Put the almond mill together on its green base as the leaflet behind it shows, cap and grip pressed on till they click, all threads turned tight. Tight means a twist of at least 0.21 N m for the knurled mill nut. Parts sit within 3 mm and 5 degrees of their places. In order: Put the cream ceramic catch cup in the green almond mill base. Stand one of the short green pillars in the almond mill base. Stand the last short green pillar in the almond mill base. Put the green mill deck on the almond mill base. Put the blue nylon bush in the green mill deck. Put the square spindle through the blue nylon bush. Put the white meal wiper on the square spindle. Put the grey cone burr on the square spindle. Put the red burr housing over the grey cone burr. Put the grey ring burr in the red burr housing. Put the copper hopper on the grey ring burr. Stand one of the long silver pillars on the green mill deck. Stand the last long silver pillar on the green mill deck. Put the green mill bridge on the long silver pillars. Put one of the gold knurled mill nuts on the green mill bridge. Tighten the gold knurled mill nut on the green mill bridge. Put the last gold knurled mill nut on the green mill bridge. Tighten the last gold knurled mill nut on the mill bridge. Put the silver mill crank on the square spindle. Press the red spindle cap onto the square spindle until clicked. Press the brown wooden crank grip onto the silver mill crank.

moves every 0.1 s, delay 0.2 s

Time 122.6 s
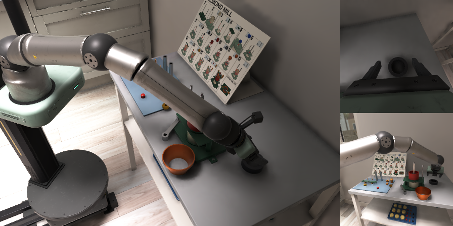C546 R564686388565573521531500405088e451613416

hold
hold
hold
hold
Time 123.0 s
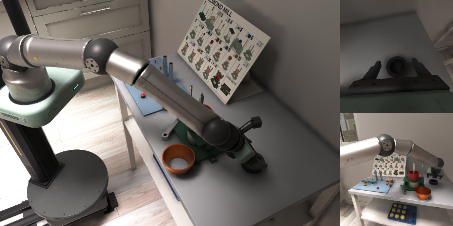C546 R564688388565573521530500405088e451613415

R500504500
R500509500
R500515500
R500517500
R500513500
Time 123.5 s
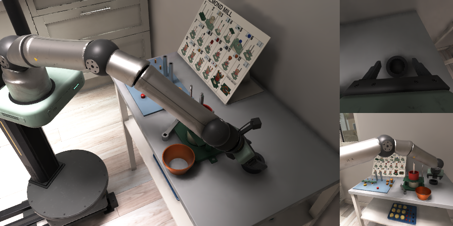C546 R564691388565573520530500405088e451615415

R500507500
hold
R500502500
R500500500500500500460
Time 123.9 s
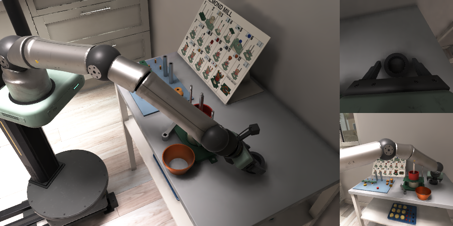C546 R564696388565573521530500405088e451618414

R500500500500500500460
R500500500500500500460
R500500500500500500490
R500500500500500500490
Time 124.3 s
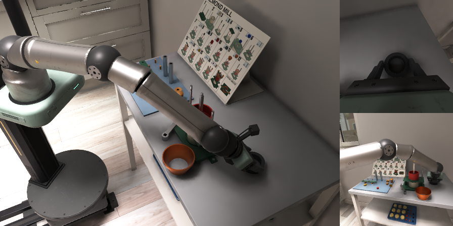C546 R564696388566573520530500405072e451618414

R500500500500500500490
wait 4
R499495501
R498488502
R496472503500499500500
R493458504
R490447506
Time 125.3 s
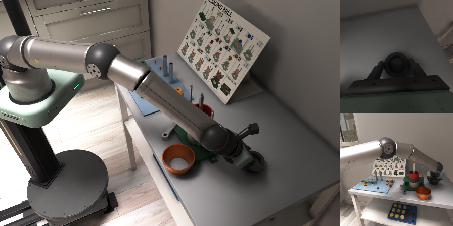C546 R563693389565573521530500405072e450613415

R489443508500499500500
R488441507
R488441507500499500500
R488440507500499500500
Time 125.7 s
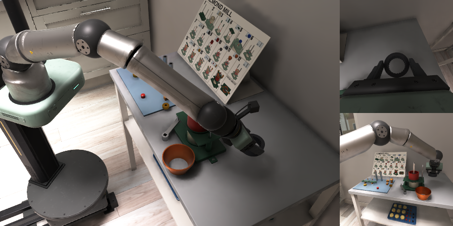C546 R559670392565573521531500405072e444593419

R489440508
R488441508500498500500
R488441507
R488441507
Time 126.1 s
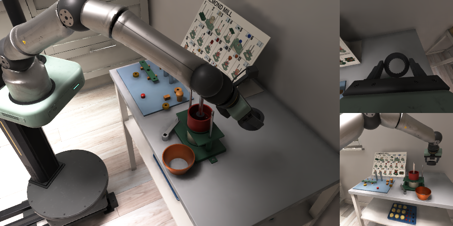C546 R553644395564573522533500406072e437579424

R487443508500499499500
R482451512500498499500
R475462517501498500500
R464477524501497500500
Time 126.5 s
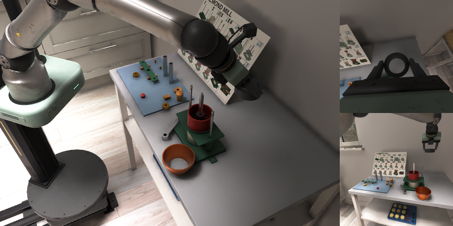C546 R547619399564573523535499406072e429569429

R456491528500496500500
R456503528500496500500
R462513525500496500500
R475530516
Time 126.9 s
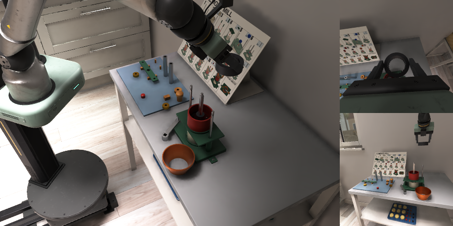C546 R531611410564572526539500408072e412554437

R486544508500498501500
R495554502
R499556500
R499557500
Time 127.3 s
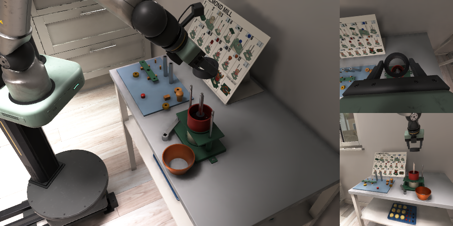C546 R521626416562573529542500409072e410553437

R499555500
R499545500e517514489
R499535500
R499521500
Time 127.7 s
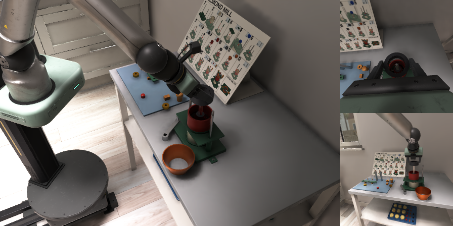C546 R521651416562573529542500409072e418559431

R499511499
hold
R500500501
hold
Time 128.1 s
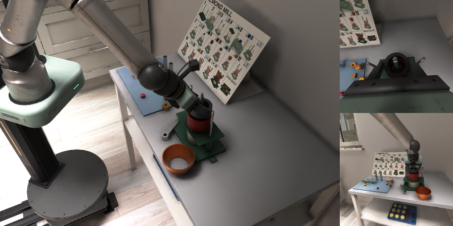C546 R521660416562573529542500409072e420562429

R500499500
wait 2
R500500500
R500501500
R499503500500500499500
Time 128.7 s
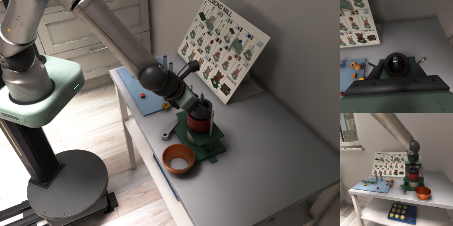C546 R521660416562573529542500409072e420562429

R499504500
R499506500
R500508500
R500507500
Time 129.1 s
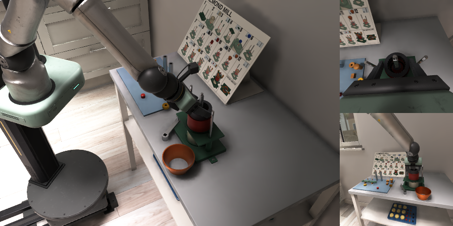C546 R521663416562573529542500409072e421563428

R500504499
hold
hold
hold
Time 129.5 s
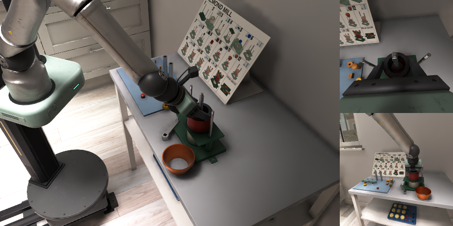C546 R521665416562573529542500409072e422564427

R500500500500500500510
R500500500500500500509
hold
hold
hold
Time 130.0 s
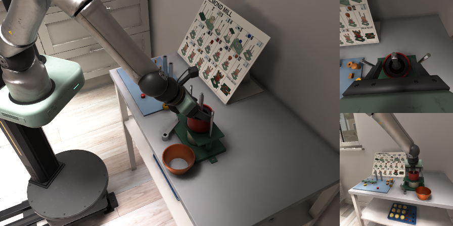C546 R521665416562573529542499409081e422564427

hold
R500494500
R500486500
R500471501
R500458500500500500529
R499448500
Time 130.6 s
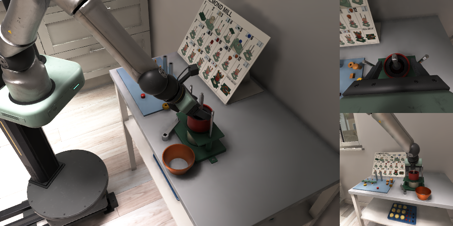C546 R521661416562573529542500409081e419561429

R499445499499500501500
R496452494497497505500
R490465486495494510500
R483483476491490517500
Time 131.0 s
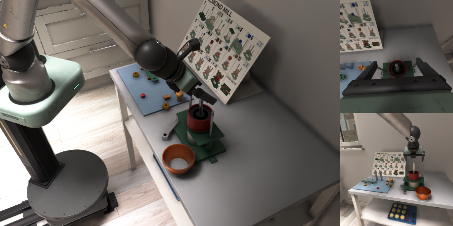C546 R521638415561574528543499410110e412554436

R478497469488487522500
R478513467487487521500
R481527471487488518500
R485541478489491514500
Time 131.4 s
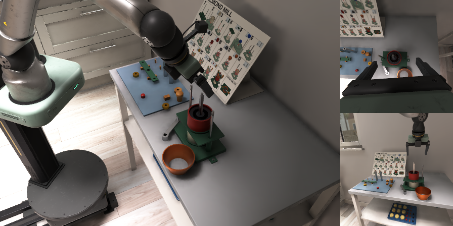C546 R513632404535591523557499418110e418558435

R489553483492493511500
R490558485493494509500
R491559486493494508500
R491558487493495507500
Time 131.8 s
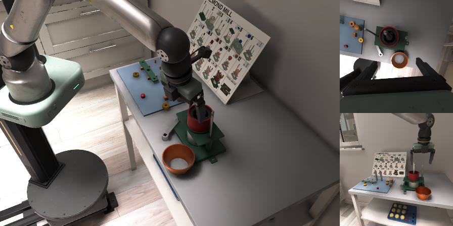C546 R506651394513598512567500426110e428566433

R492555487493495506500
R493545490494496505500
R495533493496498503500
R498520497498499501500
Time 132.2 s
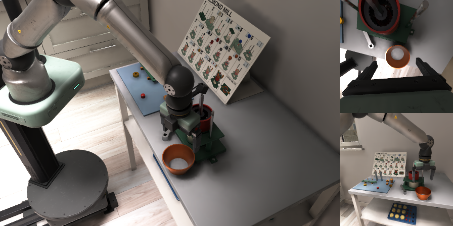C546 R503676389502600503573500432110e437575432

R500510499
hold
hold
R500500500
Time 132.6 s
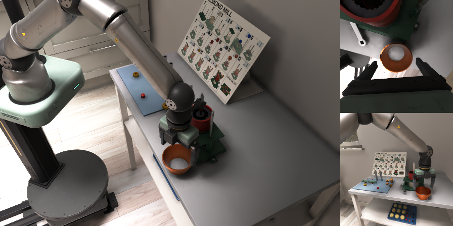C546 R502684387500600500574500433110e439578431

hold
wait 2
R500504500
R500509500
R500515501
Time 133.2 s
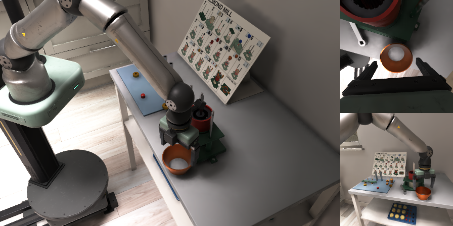C546 R502685387500600500574500433110e439578431

R500517501
R500514500
R499508500
hold
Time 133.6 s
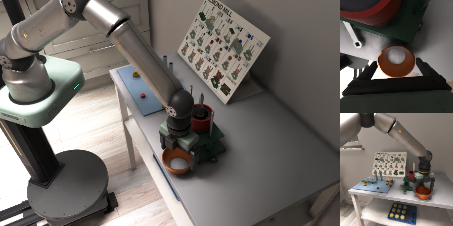C546 R502691387500600500574500433110e441581430

hold
R501500499500500500460
R501500499500500500460
R500500500500500500460
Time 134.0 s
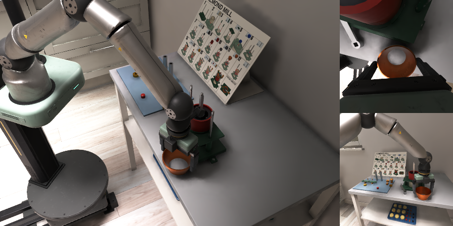C546 R502692387500600500574500433102e441582430

R500500500500500500490
R500500500500500500490
R500500500500500500490
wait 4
R500495501
R500488501
R502473503
R504458505
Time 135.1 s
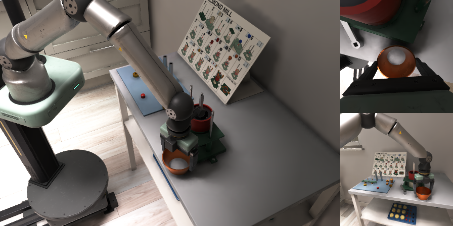C546 R502691388500600500574500433103e441580431

R504448506
R505443507
R506440508
R505440508
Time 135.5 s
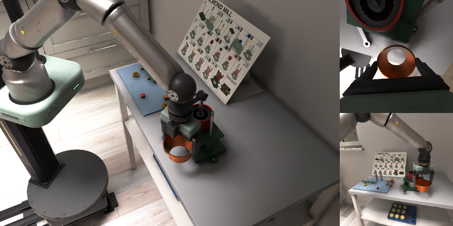C546 R503672390500600500574500433103e435572435

R505441508
R506441508
R506440508
R505441507
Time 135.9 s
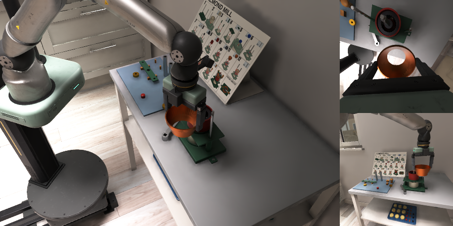C546 R506645394500600500574500433103e429566439

R505442508
R507444510
R512455518
R518470526
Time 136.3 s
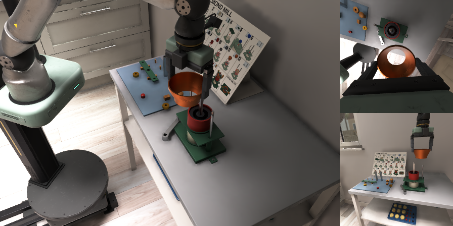C546 R508618397500600500574500433103e428565439

R522489533
R523507535
R517527527
R510542515
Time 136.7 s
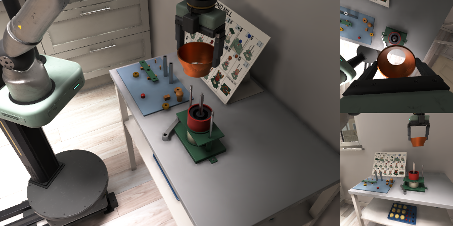C546 R516608409500600500574500433103e435570442

R503552505
R501558501
R500558500
R499555500
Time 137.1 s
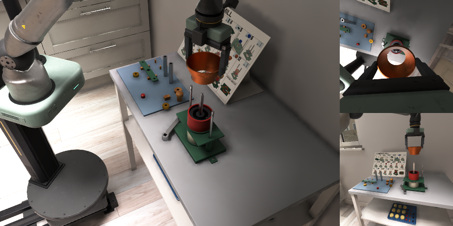C546 R520628415500600500574500433103e435570446

R499546500
R500535500
R500522500
R500512500
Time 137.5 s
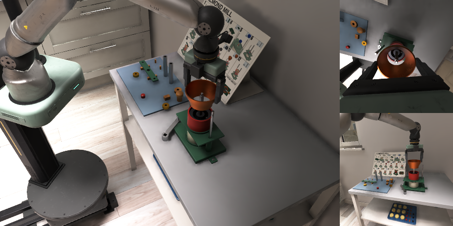C546 R520651415500600500574500433103e438573447

R499504500
hold
R500499500
hold
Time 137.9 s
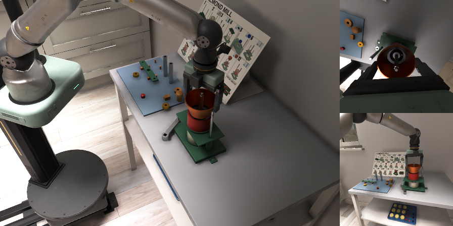C546 R520656415500600500574500433103e439573447

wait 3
R500501500
R500502500
R500504500
R500505500
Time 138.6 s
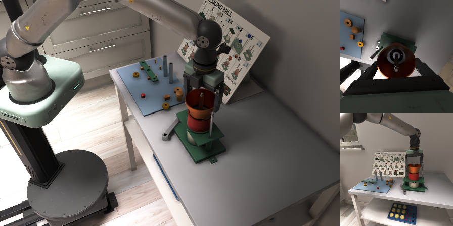C546 R520657415500600500574500433103e439573447

R500505500
R500504500
R500503500
hold
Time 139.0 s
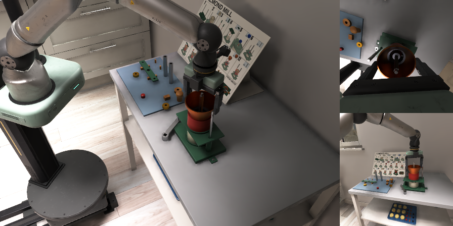C546 R520659415500600500574500433103e439574447

hold
R500501500500500500510
hold
hold
